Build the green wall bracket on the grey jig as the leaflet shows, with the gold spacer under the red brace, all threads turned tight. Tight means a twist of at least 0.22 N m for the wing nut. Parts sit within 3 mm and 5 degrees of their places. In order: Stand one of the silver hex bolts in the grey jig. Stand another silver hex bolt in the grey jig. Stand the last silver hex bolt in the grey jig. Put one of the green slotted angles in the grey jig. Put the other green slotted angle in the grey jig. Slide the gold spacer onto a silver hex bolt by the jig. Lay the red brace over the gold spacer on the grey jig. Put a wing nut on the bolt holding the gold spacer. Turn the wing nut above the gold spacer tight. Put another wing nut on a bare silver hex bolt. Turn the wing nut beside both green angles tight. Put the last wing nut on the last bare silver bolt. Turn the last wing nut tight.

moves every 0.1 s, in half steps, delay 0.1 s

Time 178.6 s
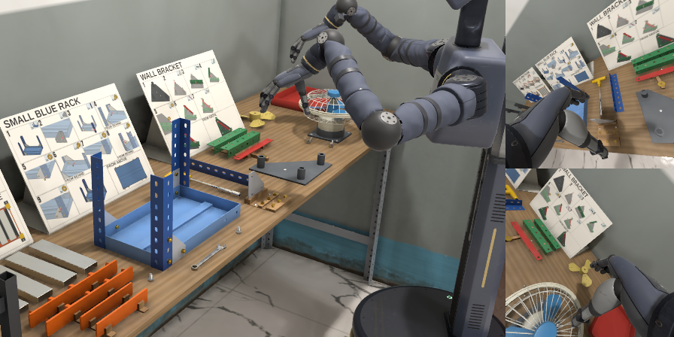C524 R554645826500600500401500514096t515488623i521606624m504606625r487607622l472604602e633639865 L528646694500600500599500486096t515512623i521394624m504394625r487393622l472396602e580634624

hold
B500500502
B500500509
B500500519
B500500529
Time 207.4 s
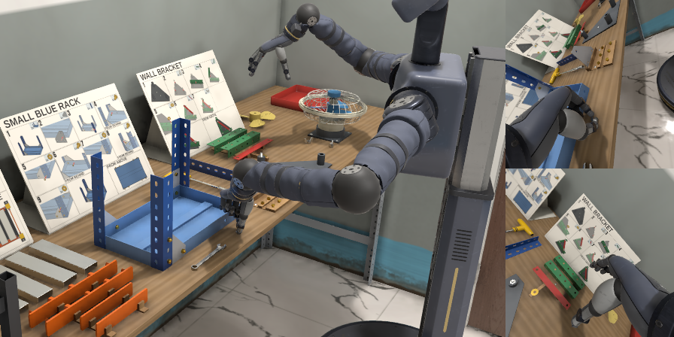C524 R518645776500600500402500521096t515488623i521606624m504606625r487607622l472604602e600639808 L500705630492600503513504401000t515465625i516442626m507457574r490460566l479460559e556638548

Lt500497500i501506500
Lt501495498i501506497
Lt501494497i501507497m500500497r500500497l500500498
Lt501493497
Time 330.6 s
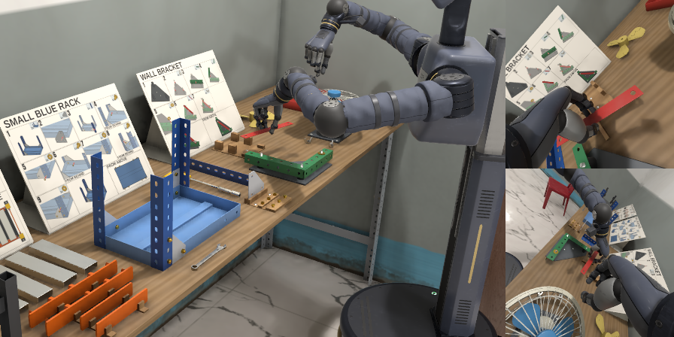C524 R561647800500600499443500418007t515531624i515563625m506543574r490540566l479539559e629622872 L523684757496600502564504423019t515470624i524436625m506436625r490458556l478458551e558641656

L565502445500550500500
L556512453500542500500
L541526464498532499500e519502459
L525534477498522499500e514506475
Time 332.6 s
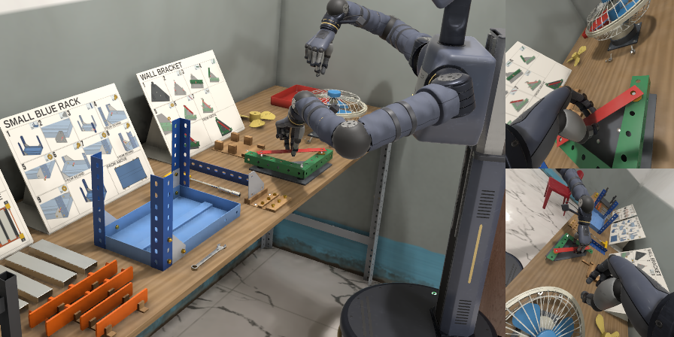C524 R561647800500600499443500418007t515531624i515563625m506543574r490540566l479539559e629622872 L538695742498600505525506403019t515470624i524436625m506436625r490458556l478458551e566647639

L500502500
hold
Lt500486496r500499499
hold
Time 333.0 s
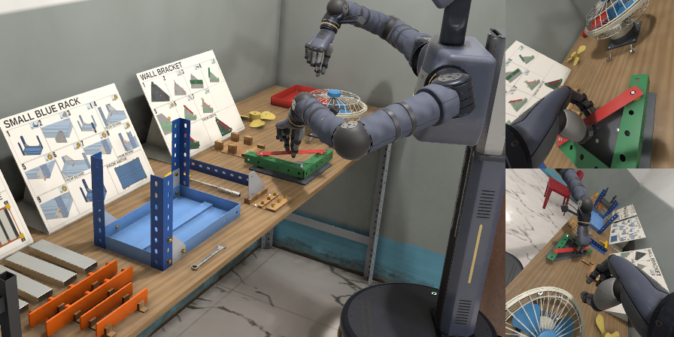C524 R561647800500600499443500418007t515531624i515563625m506543574r490540566l479539559e629622872 L538696742498600505525506403019t515470624i524436625m506436625r490458556l478458551e566647639

L500502500
L500504500
L500504500
L500504500
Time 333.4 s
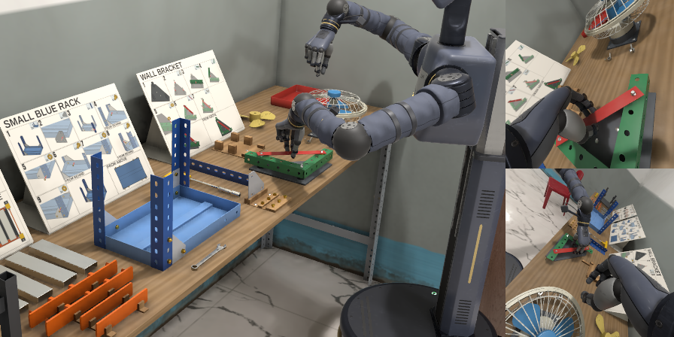C524 R561647800500600499443500418007t515531624i515563625m506543574r490540566l479539559e629622872 L538697742498600505525506403019t514470624i524436625m506436625r490457555l478458551e567647639

hold
L500502500
hold
hold
hold
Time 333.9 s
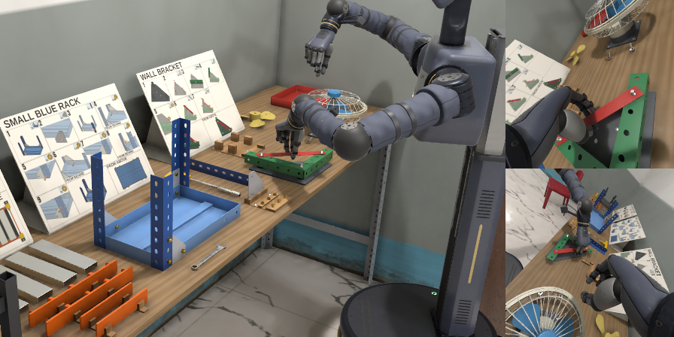C524 R561647800500600499443500418007t515531624i515563625m506543574r490540566l479539559e629622872 L538697742498600505525506403019t514470624i524436625m506436625r490457555l478458551e567648639

Lt501493498i499504499m500503499
Lt499500500i500501500m500501500
Lt500501500i500498500m500498500
Lt500502500i500497500m500497500
Lt500503500i500496500m500496500
Lt500505500i500494500m500495500r500501502l500501501
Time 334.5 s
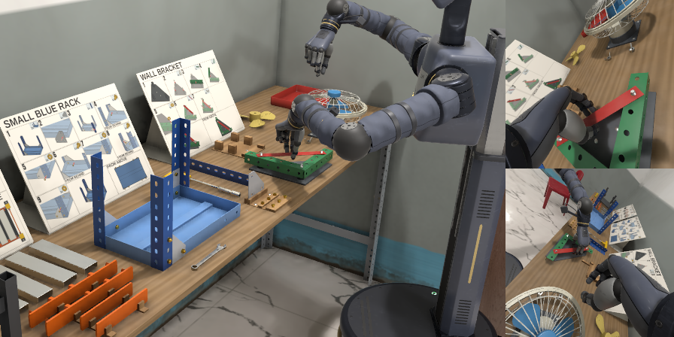C524 R561647800500600499443500418007t515531624i515563625m506543574r490540566l479539559e629622872 L538697742498600505525506403024t514473624i524434625m506434625r490457555l478458551e567648640

Lr500502506l501503503
Lt501503500r500501505l500502504
Lm500499500r500501503l501502506
Lr500501505
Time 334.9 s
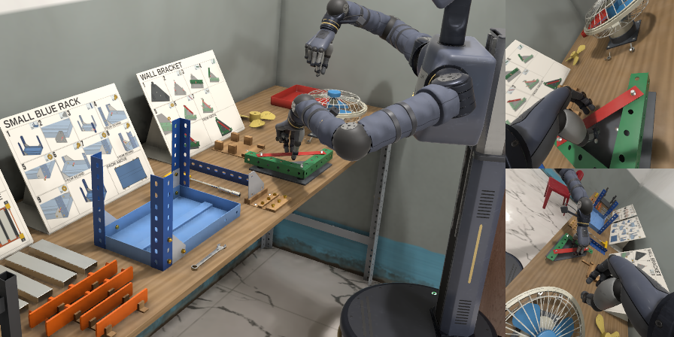C524 R561647800500600499443500418007t515531624i515563625m506543574r490540566l479539559e629622872 L538697742498600505525506403033t514477624i524429625m506429625r490459560l478460554e567648640

L501494498r500501505l501500504
L501484498l500500502
L500474500l500500502
L502470501r500500501
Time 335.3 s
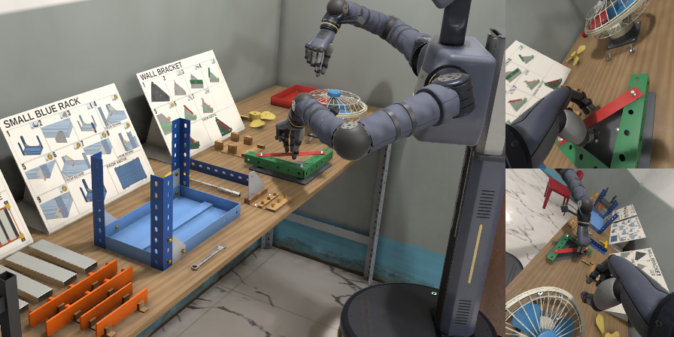C524 R561647800500600499443500418007t515531624i515563625m506543574r490540566l479539559e629622872 L538696742497600505525506403034t515478624i524429625m506429625r490460565l479461558e567647639

L502474501
L500480500
L498488499
hold
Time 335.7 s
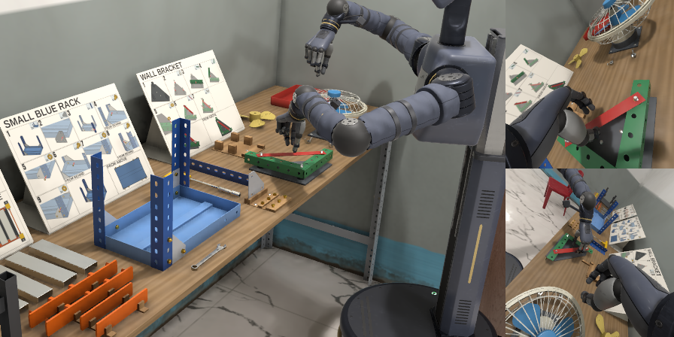C524 R561647800500600499443500418007t515531624i515563625m506543574r490540566l479539559e629622872 L538690742497600505525506403034t515478624i524429625m506429625r490460566l479461560e566644639

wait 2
Lt500501500i500498500
Lt500508502i498490502m499508496
Lt500520502i496479502m499524477
Lt500528500i495472499m499525462
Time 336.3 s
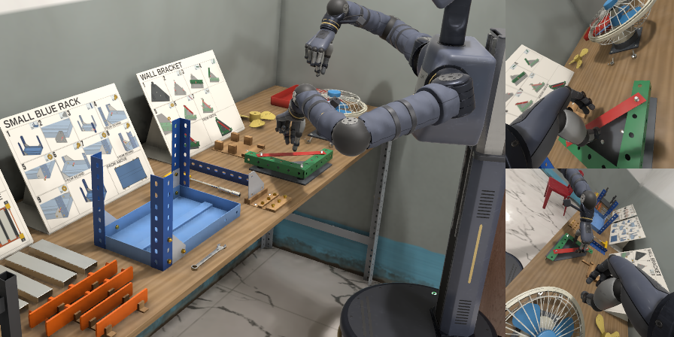C524 R561647800500600499443500418007t515531624i515563625m506543574r490540566l479539559e629622872 L538690742498600505525506403039t515482626i523422627m506434623r490460566l479461560e566644639

Lt500526497i494476496m502516461
Li495486496m502503474
Lt500508498m500501487
Lm500501493
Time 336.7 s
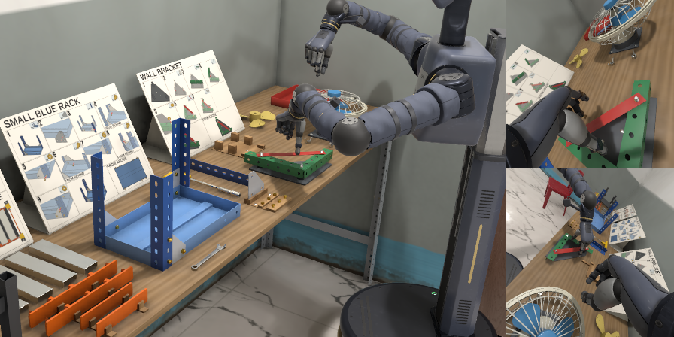C524 R561647800500600499443500418007t515531624i515563625m506543574r490540566l479539559e629622872 L538690742498600505525506403070t515510624i516395624m506455579r490460566l479461560e566644639

hold
L503500505t500494501i499513502
L506500521500498497500t500489501i499518502
L511500543501494496500t500487501i500516501
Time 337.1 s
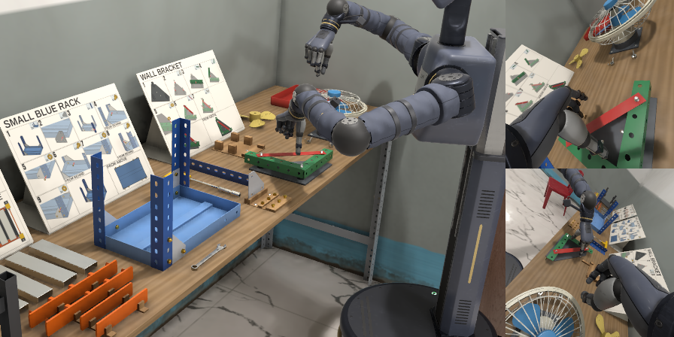C524 R561647800500600499443500418007t515531624i515563625m506543574r490540566l479539559e629622872 L538690742498600505525506403069t515511623i515397624m506456574r490460566l479461560e566644639

L514498564501490493500t500488500i500511500
L519500582502486488500t500488500i500511500
L524500599504480485500t500488500i500512500e471506583
L526502611506476484500t500488500i500512500
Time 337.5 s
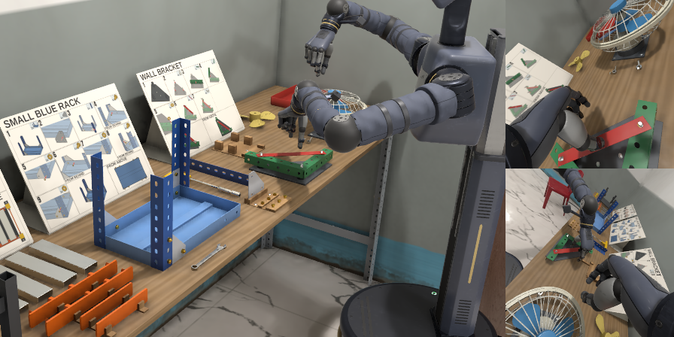C524 R561647800500600499443500418007t515531624i515563625m506543574r490540566l479539559e629622872 L542690758504600507534505406041t515493624i515418626m506456574r490460566l479461560e560647655

L526504614507474482500t500489500i500512500
L527508610509476484500t500490500i500512500
L524510599509480487500t500491500i500508500
L519514582506484490500t500490500i500506500
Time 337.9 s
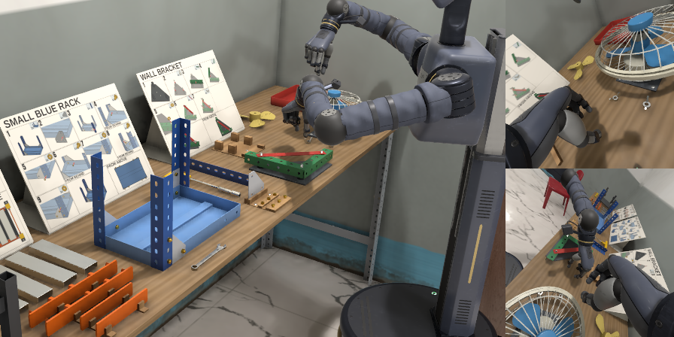C524 R561647800500600499443500418007t515531624i515563625m506543574r490540566l479539559e629622872 L548691782515598513550504414020t515480624i515433626m506456574r490460566l479461560e557651676

L515522560504488493500i500502500
L512526539504492495500t500494499i501510498m500500499r500500499l500500499
L506526518t500499500i500502500m500500501r499500500l501500500
L500520503t501495499i501506499m500501500
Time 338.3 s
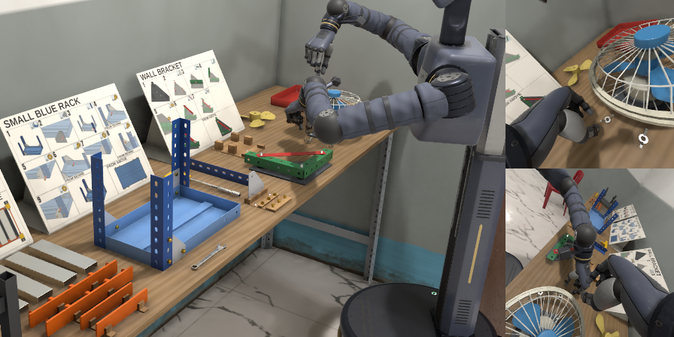C524 R561647800500600499443500418007t515531624i515563625m506543574r490540566l479539559e629622872 L551696794519597517557503418008t515471624i516440625m506456574r490460566l478461559e559656684

L498512499t501484495i502513495m500500498r500499498l500499498
Lt500499500i500498500m500499500r501500500l500500501
Lt500502501m500500501r500500501l500500501
Lt499507503i498490503
